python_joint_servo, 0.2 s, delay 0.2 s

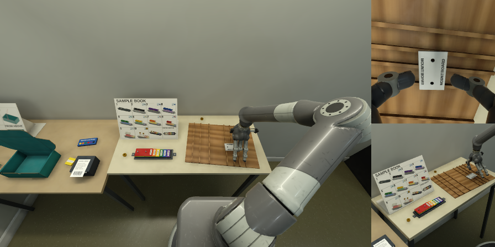R joints 55 57 46 106 135 -52 39, 554 -174 64, -1 0 -100, -100 3 1, 53, tips 0 -40 162, 30 124 157, 0 37 164, -30 125 157. Torso joints 885. Base. Camera 17 157 901, 65 0 -76, 1 -100 0
arm.servo_j([0.961, 0.998, 0.798, 1.852, 2.358, -0.910, 0.688])
arm.gripper.move(0.053)
arm.move_thumb(0.000, -0.040, 0.162)
arm.move_index(0.030, 0.124, 0.157)
arm.move_middle(0.000, 0.037, 0.164)
arm.move_ring(-0.030, 0.125, 0.157)
torso.move(0.885)
base.move(0.000, 0.000, 0.000)

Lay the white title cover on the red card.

arm.servo_j([0.968, 0.999, 0.794, 1.846, 2.358, -0.911, 0.677])
arm.move_index(0.030, 0.123, 0.158)
